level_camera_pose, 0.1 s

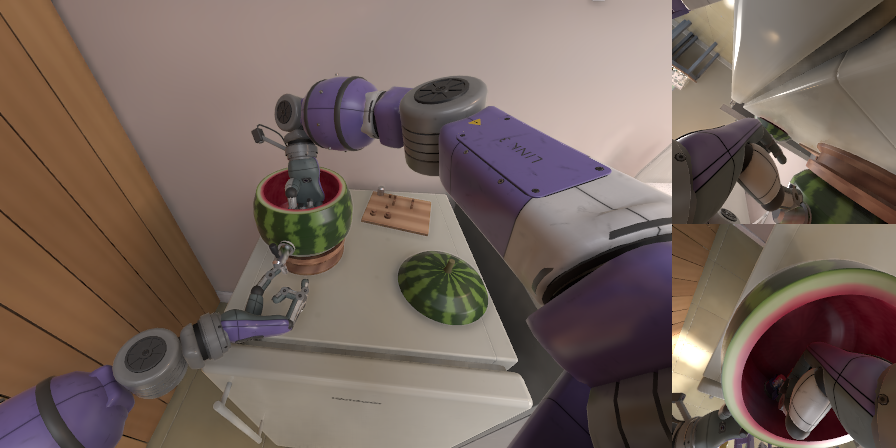R -79 319 359, -7 33 -94, 25 92 31, 0, tips 21 44 80, 17 47 124, 6 44 74, -10 40 66. L -83 377 277, 36 -15 92, -85 -46 26, 27, tips 18 -16 125, 15 -72 126, 6 -44 74, -10 -40 66. Base. Head -33 41. Camera 452, 0 66 76, 100 0 0
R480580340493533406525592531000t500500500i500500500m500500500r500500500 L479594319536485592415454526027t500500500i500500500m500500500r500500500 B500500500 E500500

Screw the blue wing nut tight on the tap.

R478580340492534406525592531000i500502500 L481594319537485592415455527013t494491499
